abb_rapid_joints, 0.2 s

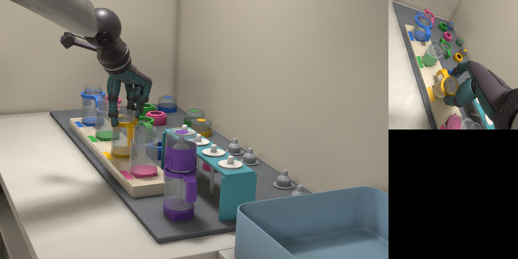R joints 60 36 58 102 -2 33 -53, 544 -41 925, 0 0 -100, 77 64 0, 60, tips 15 9 124, 24 84 126, 6 84 125, -10 42 56, -22 41 51. Torso joints 598. Base. Camera 102 -1340 1315, 41 87 -29, 91 -41 4
MoveAbsJ [60.4,35.8,58.3,102.0,-1.7,33.3,-52.6], vmax, fine, tool0;
g_MoveTo 59.8;
Set_thumb [15.3,9.0,124.4];
Set_index [23.8,83.8,125.5];
Set_middle [6.3,83.9,125.2];
Set_ring [-9.8,41.6,56.2];
Set_little [-22.3,40.6,51.1];
Set_torso [598.4];
Set_base [0.0,0.0,0.0];

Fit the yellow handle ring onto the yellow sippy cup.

MoveAbsJ [58.8,31.0,58.2,100.6,0.3,34.3,-47.0], vmax, fine, tool0;
g_MoveTo 84.2;
Set_thumb [15.3,-3.0,124.4];
Set_index [23.7,96.3,125.5];
Set_middle [6.3,95.9,125.2];
Set_ring [-9.8,40.6,60.2];
Set_little [-21.3,39.6,54.1];
Set_base [-0.1,0.1,0.0];
